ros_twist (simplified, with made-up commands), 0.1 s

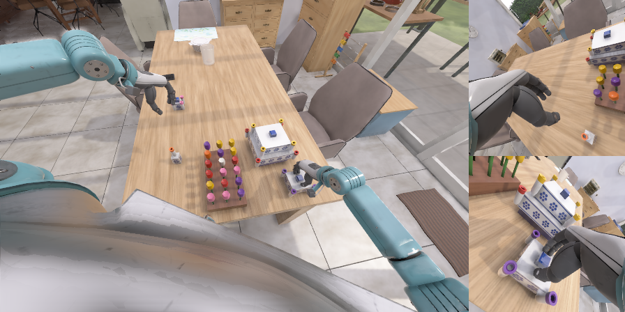R 469 -127 67, 0 0 -100, 82 57 0, 42, tips 15 18 124, 21 75 126, 4 75 125. L 419 401 319, 0 0 -100, -99 10 0, 41, tips 15 -19 124, 21 -75 126, 4 -75 125. Base. Head 22 57. Camera 107 26 672, 50 20 -84, 37 -93 0

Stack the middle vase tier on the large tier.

right_twist: {linear: {x: 0.000, y: 0.000, z: 0.000}, angular: {x: 0.00, y: 0.00, z: 0.00}}
right_gripper: {position: 0.031}
right_thumb: {thumb_x: 0.000, thumb_y: 0.056, thumb_z: 0.000}
right_index: {index_x: 0.000, index_y: -0.060, index_z: -0.005}
right_middle: {middle_x: 0.000, middle_y: -0.050, middle_z: 0.000}
left_twist: {linear: {x: 0.000, y: 0.000, z: 0.000}, angular: {x: 0.00, y: 0.00, z: 0.00}}
left_gripper: {position: 0.042}
left_thumb: {thumb_x: 0.000, thumb_y: 0.000, thumb_z: 0.000}
left_index: {index_x: 0.000, index_y: 0.000, index_z: 0.000}
left_middle: {middle_x: 0.000, middle_y: 0.000, middle_z: 0.000}
cmd_vel: {linear: {x: 0.000, y: 0.000}, angular: {z: 0.00}}
head: {pan: 0.00, tilt: 0.00}
